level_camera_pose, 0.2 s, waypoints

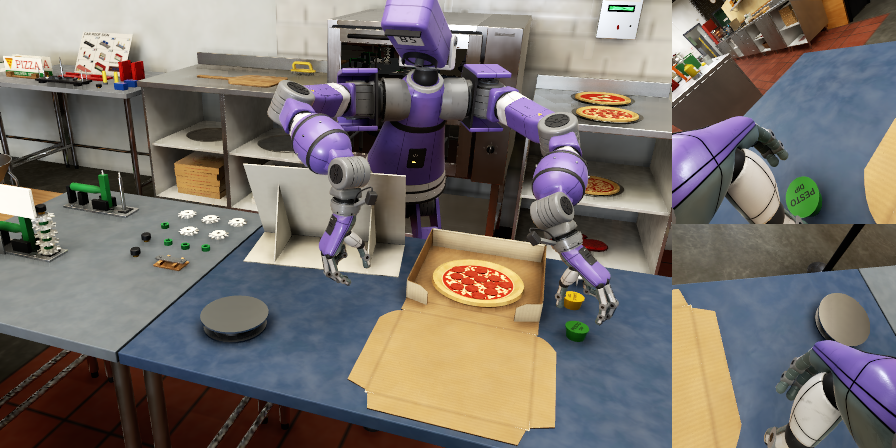R 49 625 1148, 49 86 12, -80 50 -32, 40, tips 15 19 124, 23 74 126, 6 75 125, -10 40 66. L 533 681 1085, -1 100 0, -74 0 67, 72, tips 15 -3 125, 23 -90 125, 6 -90 125, -10 -40 66. Base. Camera 1570, 0 41 91, 100 -1 0
R512656537549586512420550468040t500500500i500500500m500500500r500500500 L633670521499600500426500567072t500500500i500500500m500500500r500500500 B500500500

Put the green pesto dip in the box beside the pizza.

Rt500499500r500500501 L633677521500600500426500567072i500501501
